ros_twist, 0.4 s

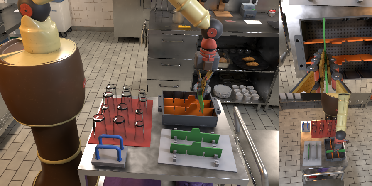R 755 -169 124, 0 0 -100, -100 10 0, 3. Base. Camera 461 -1072 699, 2 84 -54, 100 -2 0

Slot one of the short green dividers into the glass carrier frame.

twist: {linear: {x: 0.002, y: 0.001, z: -0.045}, angular: {x: 0.00, y: 0.00, z: 0.02}}
gripper: {position: 0.000}
cmd_vel: {linear: {x: 0.000, y: 0.000}, angular: {z: 0.000}}
